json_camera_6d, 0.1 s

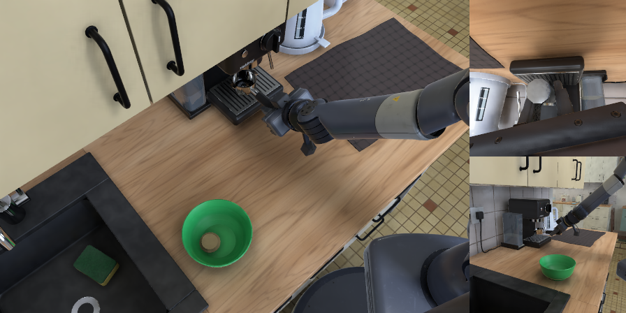R 88 -123 970, -34 -25 91, -74 67 -10, 23. Camera 865, -2 -52 -86
{"arm": {"position": [0.088, -0.123, 0.970], "rotation": [0.584, 0.700, 0.410, -0.736, 0.670, -0.096], "gripper": 0.023}}

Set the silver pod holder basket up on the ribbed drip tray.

{"arm": {"position": [0.086, -0.144, 1.005], "rotation": [0.586, 0.696, 0.414, -0.735, 0.672, -0.089], "gripper": 0.000}}
